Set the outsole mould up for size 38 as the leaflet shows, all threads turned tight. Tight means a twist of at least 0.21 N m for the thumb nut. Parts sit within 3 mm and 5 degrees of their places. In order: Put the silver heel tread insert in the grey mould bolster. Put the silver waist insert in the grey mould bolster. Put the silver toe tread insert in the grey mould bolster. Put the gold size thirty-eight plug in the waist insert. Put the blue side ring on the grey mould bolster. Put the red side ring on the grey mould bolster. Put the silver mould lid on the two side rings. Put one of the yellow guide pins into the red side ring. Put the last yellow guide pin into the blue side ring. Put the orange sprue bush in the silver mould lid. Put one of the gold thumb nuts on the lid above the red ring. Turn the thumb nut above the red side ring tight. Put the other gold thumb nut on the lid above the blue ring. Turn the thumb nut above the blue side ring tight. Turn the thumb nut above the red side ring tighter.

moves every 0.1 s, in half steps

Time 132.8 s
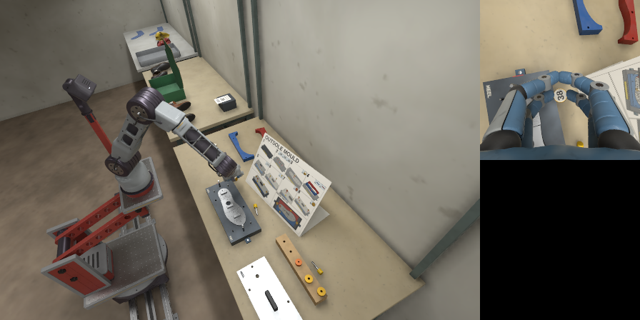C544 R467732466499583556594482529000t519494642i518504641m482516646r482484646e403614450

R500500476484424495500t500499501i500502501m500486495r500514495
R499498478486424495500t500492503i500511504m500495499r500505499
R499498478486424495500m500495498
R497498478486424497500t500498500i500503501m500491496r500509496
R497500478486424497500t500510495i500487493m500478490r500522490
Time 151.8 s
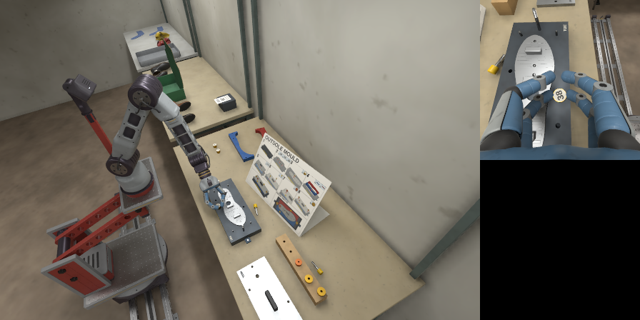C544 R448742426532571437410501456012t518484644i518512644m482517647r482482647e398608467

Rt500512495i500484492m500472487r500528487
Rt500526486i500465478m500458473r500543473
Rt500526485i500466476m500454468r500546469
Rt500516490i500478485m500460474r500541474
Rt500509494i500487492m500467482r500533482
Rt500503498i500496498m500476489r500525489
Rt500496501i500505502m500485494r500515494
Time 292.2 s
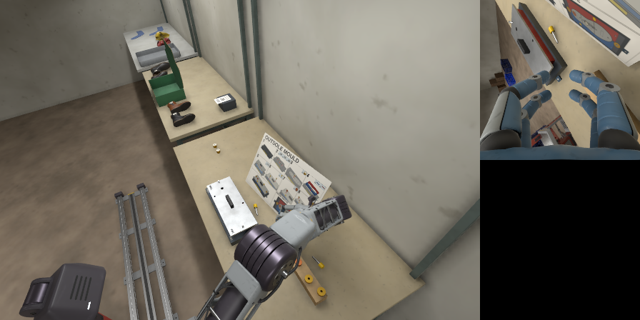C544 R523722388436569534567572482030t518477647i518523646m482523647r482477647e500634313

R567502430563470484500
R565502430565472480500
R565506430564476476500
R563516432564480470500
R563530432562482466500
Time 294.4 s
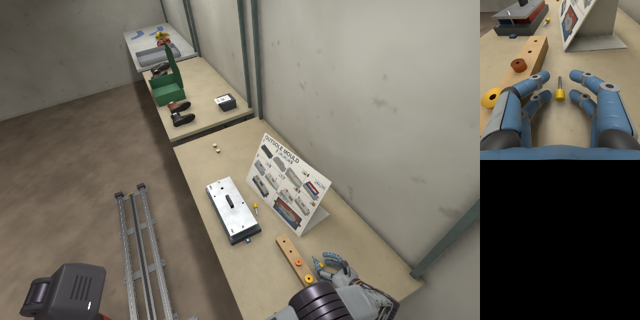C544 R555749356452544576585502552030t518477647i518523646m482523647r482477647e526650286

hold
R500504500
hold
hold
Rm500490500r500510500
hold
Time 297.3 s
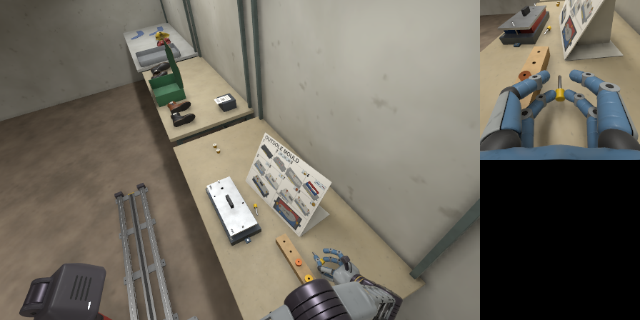C544 R554741357452544576585504552030t518477647i518523646m482514647r482486647e524645286

R468428536472502524500
R452414553458504533500
R446418563447508541500
R439440568441512540500
R439466568437516538500
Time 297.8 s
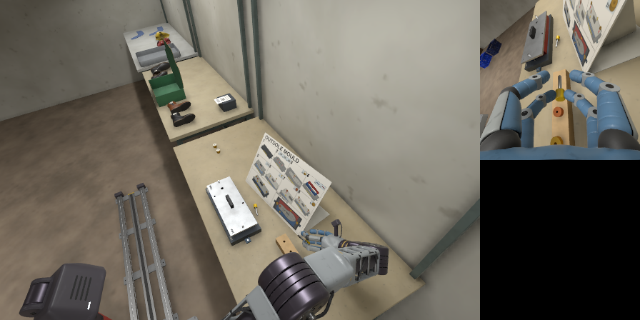C544 R540722371440556557579551534030t518477647i518523646m482514647r482486647e512633295

R437484568438518532500
R437494568436522528500
R435498570436526522500
R437500570437528518500
R437498568437530512500
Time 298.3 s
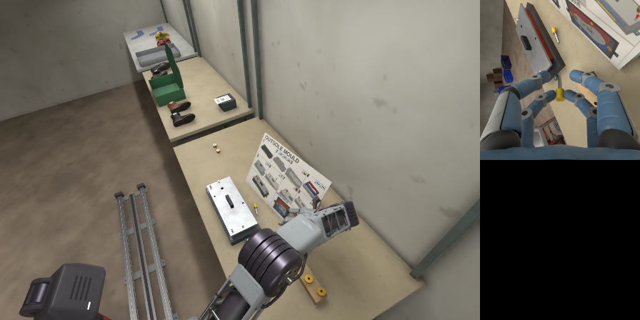C544 R523721388436569534567572481030t518477647i518523646m482514647r482486647e502634310

R437498568437534508500
R435496568440538502500
R435498568442540498500
R433498568444544494500
R435498568446546493500
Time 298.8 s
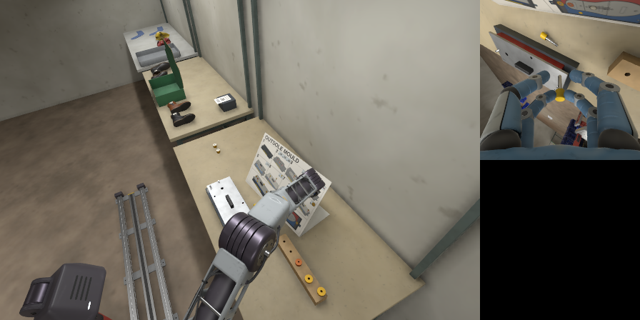C544 R506721405444582514550547427030t518477647i518523646m482514647r482486647e490636324

R435498568451550489500
R435498568455552485500
R433498568459554483500
R435500568463556482500
R438498562469554480500
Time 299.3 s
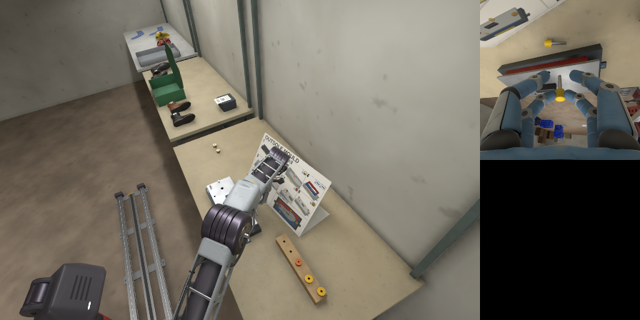C544 R490721422461592503512508401030t518477647i518523646m482514647r482486647e477642336

R446502553475548482500
R464520536485534489500
R481534519492518493500
R494526506
R498510502500502500500
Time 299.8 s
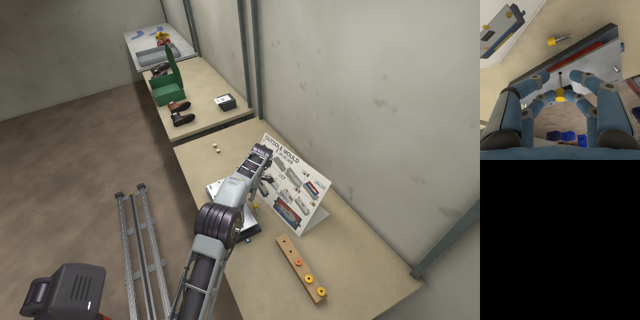C544 R483726429469595500492498400030t518477647i518523646m482514647r482486647e470647342

hold
hold
hold
R498504498502502502500
R496508496502502504500
R498516496502502504500
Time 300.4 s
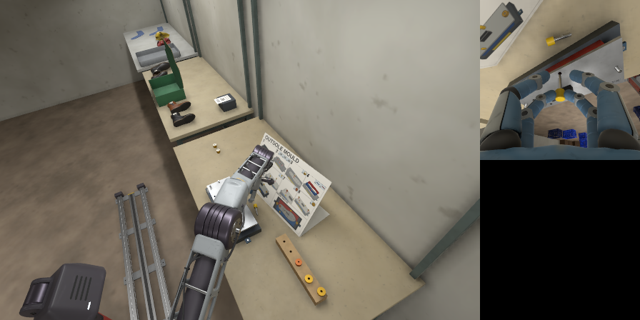C544 R483727428467594502490498400030t518477647i518523646m482514647r482486647e470647341

R498524498
R500528498
R500528500
R500530500
R500530500
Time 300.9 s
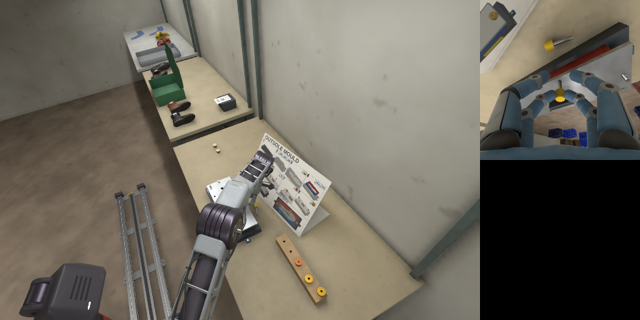C544 R483734428466594502490498400030t518477647i518523646m482514647r482486647e471649342

R500528500
R500526500
R500520500
R500514500
hold
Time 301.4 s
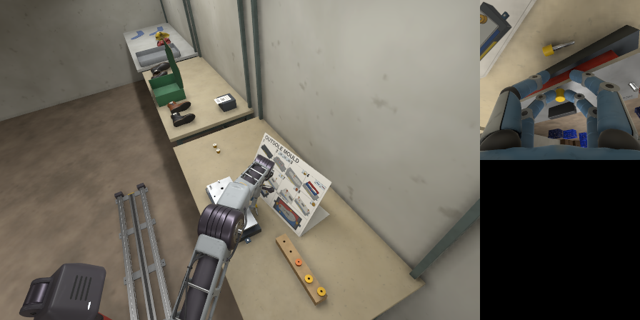C544 R483740428466594502490499400030t518477647i518523646m482514647r482486647e471651343

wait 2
Rm500499500r500501500
Rm500499500
Rm500499500r500500499
Rt500499500i500501500m500500499r500500499
Rt500498500i500502500
Rt500499500i500501500m500501500r500499500
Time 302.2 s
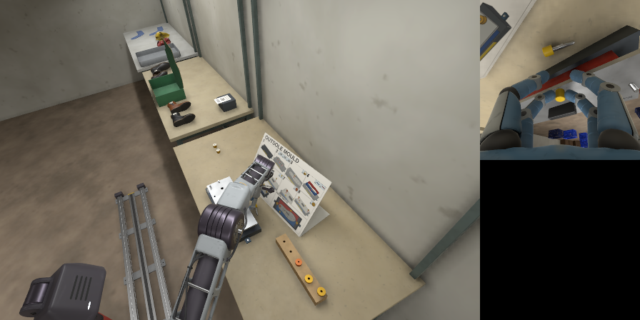C544 R483740428466594502490499401032t518476647i518524646m482515647r482484646e471651343

Rt500501500i500499500
Rt500502500
Rt500501500i500499500m500504500r500496500
Rt500499500i500501500m500508500r500492500
hold
hold
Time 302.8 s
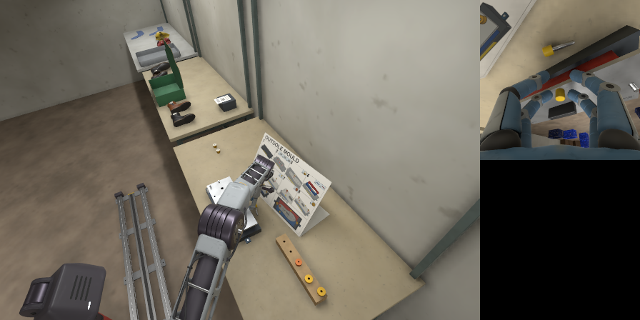C544 R483740428466594502490499401031t518476647i518524646m482522647r482478646e471651343

hold
hold
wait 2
R500480500502496502500
R502460502506488502500
R504452502516470505500
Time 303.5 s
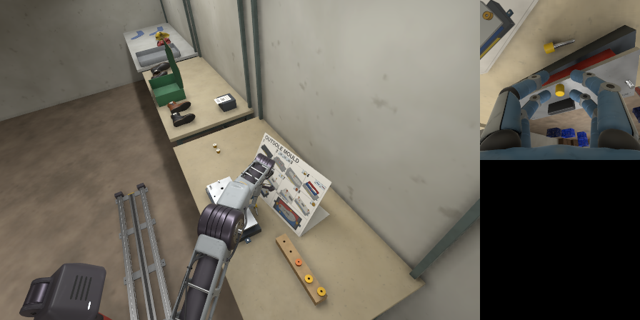C544 R483736428465594503494501400032t518476647i518524646m482524647r482476647e471649342

R504462504526452508500
R506476504535438510500
R508492507542430509500
R510502507546426507500
R508502507550426505500
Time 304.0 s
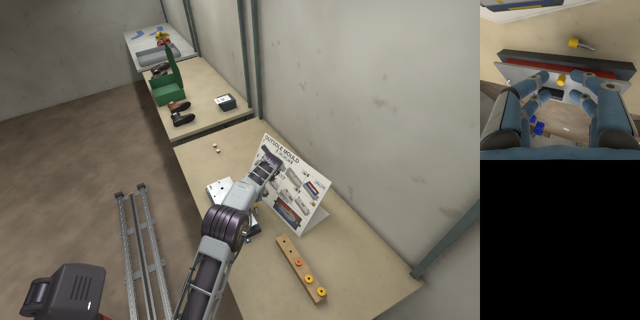C544 R484730430455589510545532416032t518476647i518524646m482524647r482476647e475649340

R508502505552428505500
R506500504554432502500
R506502506556434500500
R508500507558434496500
R510504507561436494500
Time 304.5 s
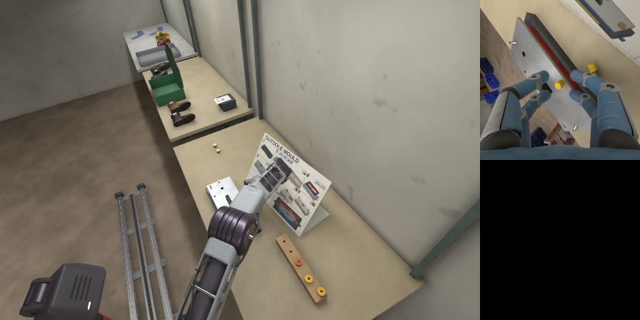C544 R486730432445580521578559480032t518476647i518524646m482524647r482476647e480649339

R506500504561438490500
R506502504563442488500
R506500506563444486500
R508502507565446482500
R506502504565448480500
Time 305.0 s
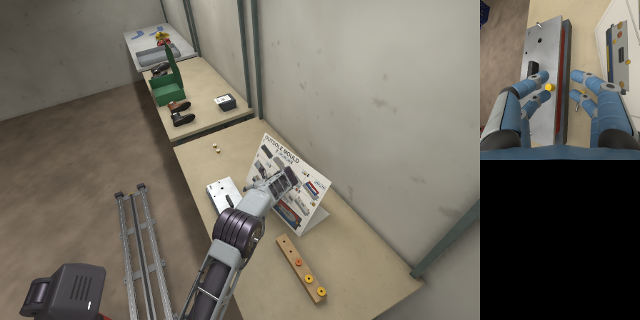C544 R487730434439571535576540552032t518476647i518524646m482524647r482476647e483648336

R506504504561452480500
R506510504553460479500
R504524502537472484500
R500536500521486491500
R500532500508494497500
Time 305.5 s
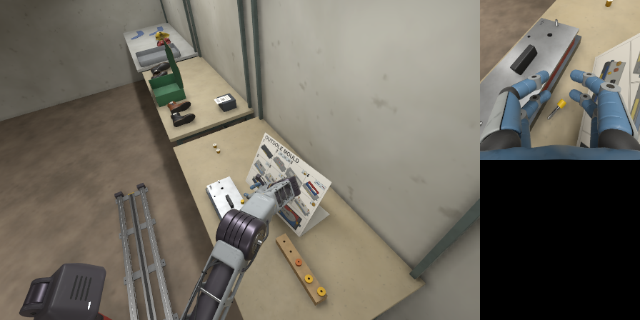C544 R488735435437564543558503581032t518476647i518524646m482524647r482476647e485650336

hold
hold
hold
hold
R498502502t500504500i500497500m500495500r500503500
R498508502500498502500t500506500i500496500m500494500r500505500
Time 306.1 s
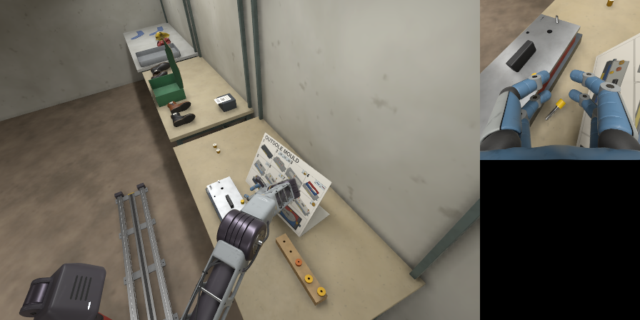C544 R488736435437564544558501582031t518477647i518524646m482523647r482476647e485651336

R498516502i500496500m500494500
R500524500t500506500i500496500m500494500r500505500
R500526500t500506500i500496500m500494500r500505500
R500530500t500506499i500496500m500494499r500505500
R500528500t500506500i500496500m500494499r500505500
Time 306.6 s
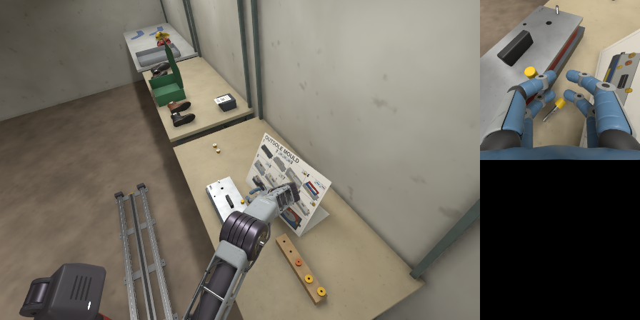C544 R488743435436563543557502582013t518488646i518517646m482513647r482485647e486655338

R500528500t500505500i500496500m500494500r500505500
R500528500t500504500i500496500m500495500r500505500
R500528500t500505500i500496500m500495500r500505500
R500518500t500505500i500495500m500495500r500505500
R500510500t500503500i500495500r500505500
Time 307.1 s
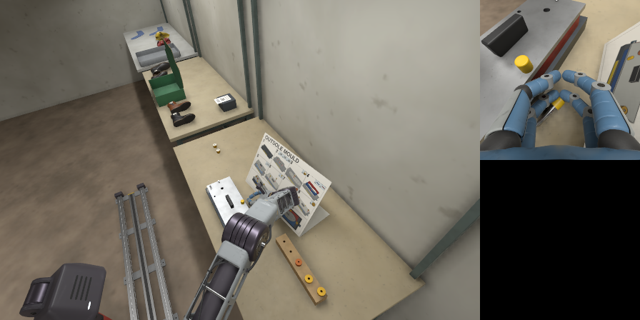C544 R488749435436563543557502582000t518495647i518511646m482506647r482491647e487659339

R500504500i500495500m500498500r500505500
Ri500495500r500500499
Ri500494500
Rt500509496i500488494m500487494r500513494
Rt500505498i500495497m500494497r500508498
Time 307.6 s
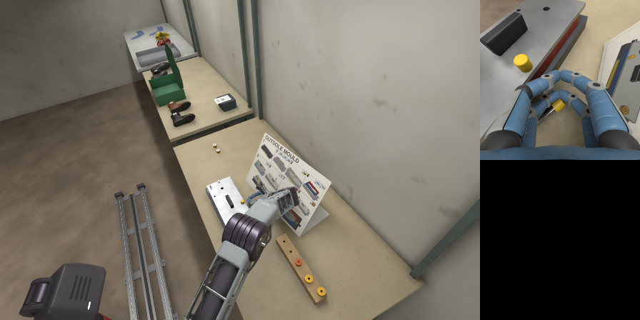C544 R488749435436563543557502582000t518495647i518507647m482503646r482494646e487660339

Ri500497497m500496498r500506498
R504500500m500497498r500504498
R512500501
R516500503t500503498r500504498
R518500503m500495497
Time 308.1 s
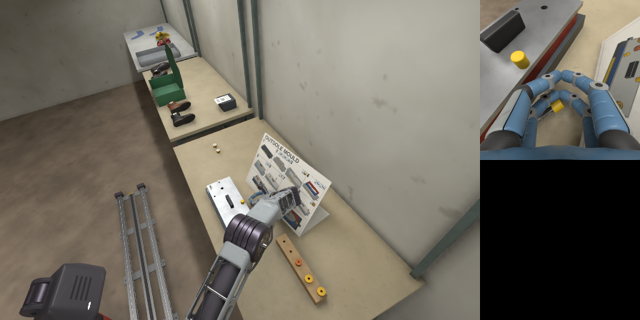C544 R490749435436563543557502582000t518496646i518509646m482506647r482493646e488661339

R512500503r500504498
Rm500496498
Rm500496498
hold
hold
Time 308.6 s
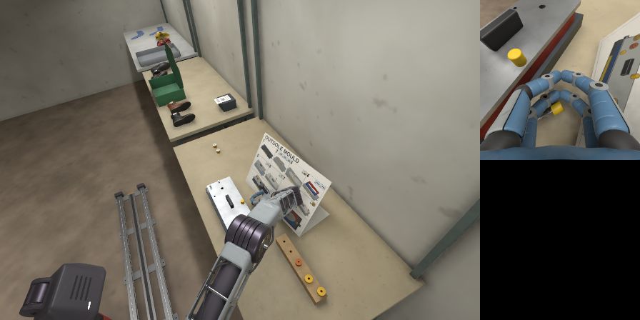C544 R491749436436563543557502582000t518496646i518509646m482506646r482493646e489662339

R500498500t500502499i500496498
R500492500
R500484500
R500478500
R500484500i500496499r500503498
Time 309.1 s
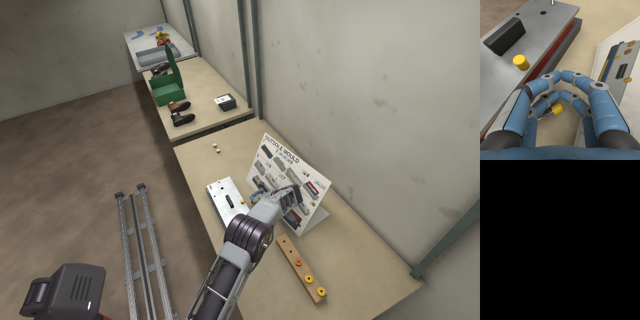C544 R491746436436563543557502582000t518496646i518508646m482506646r482493646e488660338

hold
R500500500m500496498
hold
R500498500m500497498r500503499
R500488500t500498500i500500499m500502499r500499500
R500478500t500490500i500507500m500510500r500491501
R500480500t500485500i500511500m500515501r500485501
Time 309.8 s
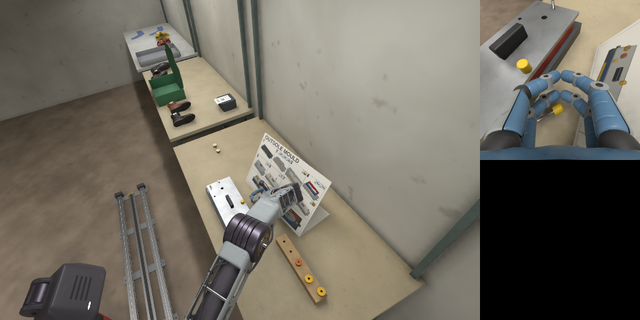C544 R491743436436563543557502582002t518492646i518510646m482508646r482491646e488658338

R500488500i500511501
Rr500493500
Ri500502500r500498500
Rm500501500
Rm500499500r500501500
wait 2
R502494500t500501500
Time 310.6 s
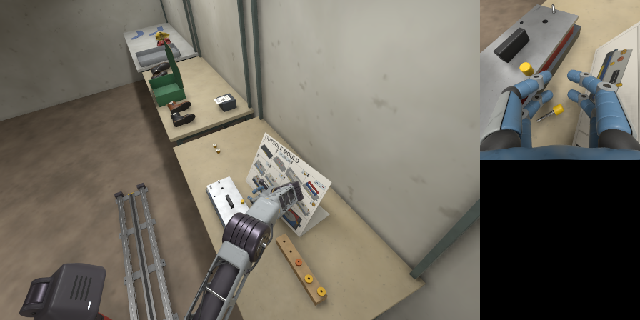C544 R491742436436563543557502582024t518480646i518519646m482520647r482480646e488657338

R502482500m500499500r500501500
R500460500
R500442500
R500430500
R500432500
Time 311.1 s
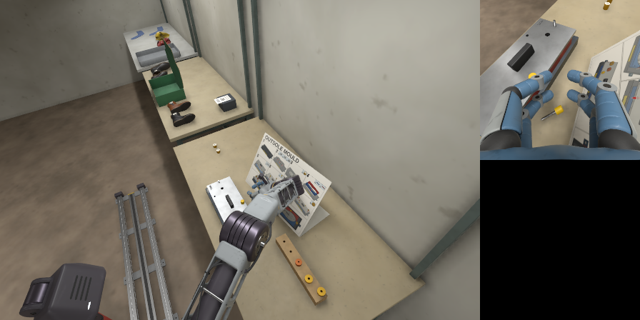C544 R491731436436564543557502582023t518481646i518519646m482519647r482481646e487651336

R500450500
R500472500
hold
hold
hold
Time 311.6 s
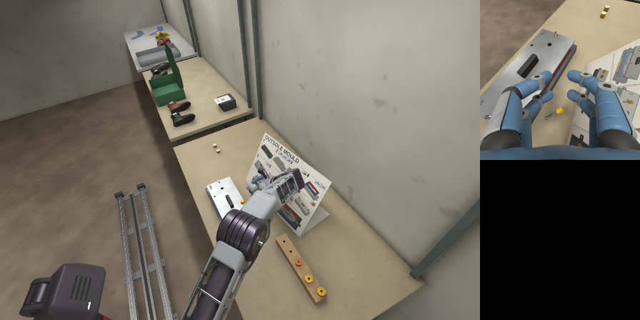C544 R491724435436564543557502582023t518481646i518519646m482519647r482481646e486648334

hold
B500501500
B500503500
B500507500
B500511500
B500517500
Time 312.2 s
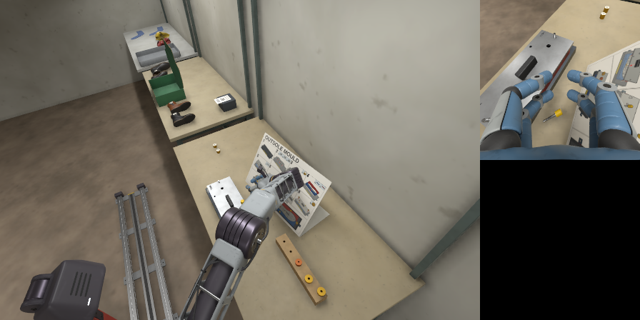C544 R490724438436564543557502582023t518481646i518519646m482519647r482481646e485648336

B500522500
B500526500
B501531499
B501535499
R500500502 B500540500
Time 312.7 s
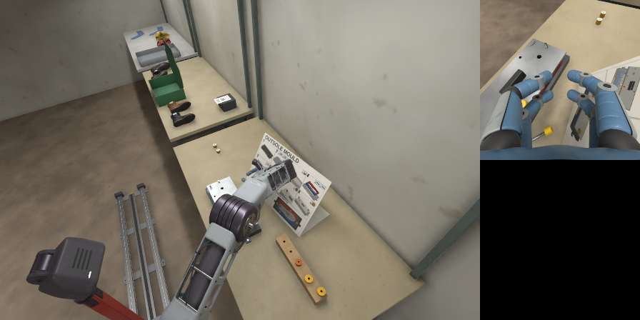C544 R485724451436564543557502582023t518481646i518519646m482519647r482481646e479648349

B500544500
B501548499
B501552499
B500555500
B500559500
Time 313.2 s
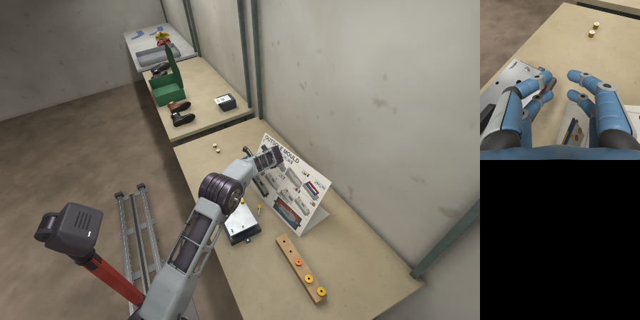C544 R474724474436564543557502582023t518481646i518519646m482519647r482481646e468648372

B501562499
B501565499
B500568499
B500570499
B501572499
